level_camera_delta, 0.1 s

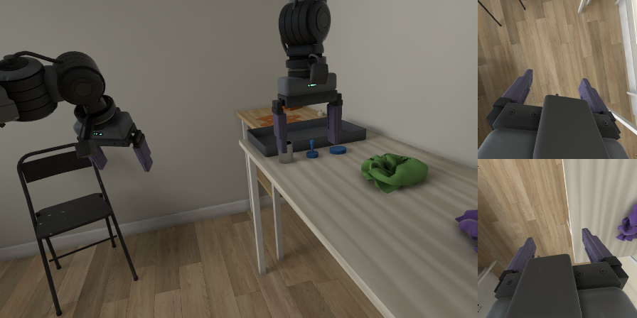R 113 184 574, 0 100 0, 98 0 21, 94. L -267 208 624, -1 88 47, 99 9 -15, 94. Base. Camera 442, -4 34 94, 99 10 0

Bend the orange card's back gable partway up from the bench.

R500500500 L489538500507521499500
